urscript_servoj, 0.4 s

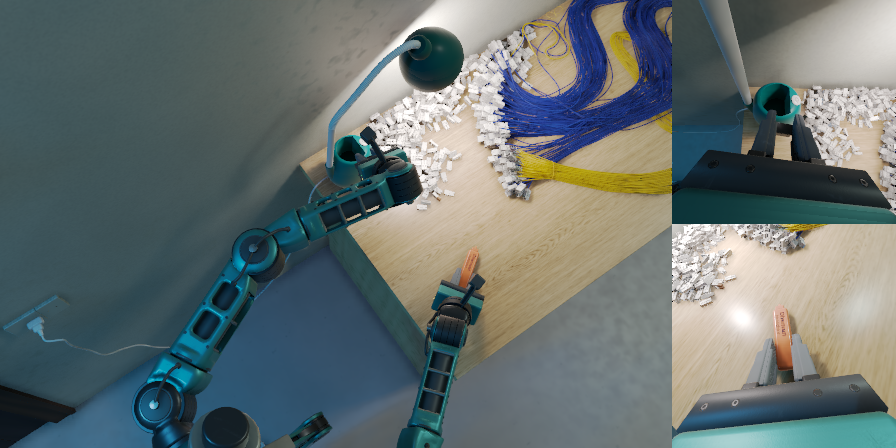R joints 74 -21 -73 18 -123 32 9, 694 152 19, 65 43 -63, 55 -84 0, 24. L joints 96 29 -90 41 -132 95 88, 639 454 172, 12 66 -74, 99 -17 1, 24. Torso joints 12. Camera 219 -51 1496, 20 30 -93, 83 -56 0
servoj([1.2892, -0.3603, -1.2752, 0.3103, -2.1494, 0.5514, 0.1566]) # right
rq_move(190) # right
servoj([1.6678, 0.5094, -1.5623, 0.7103, -2.2951, 1.6628, 1.5313]) # left
rq_move(190) # left
set_torso([0.012])

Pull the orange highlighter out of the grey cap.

servoj([1.2887, -0.3640, -1.2734, 0.3026, -2.1464, 0.5499, 0.1496]) # right
rq_move(255) # right
servoj([1.6218, 0.5366, -1.6500, 0.6969, -2.4080, 1.5721, 1.5442]) # left
rq_move(255) # left
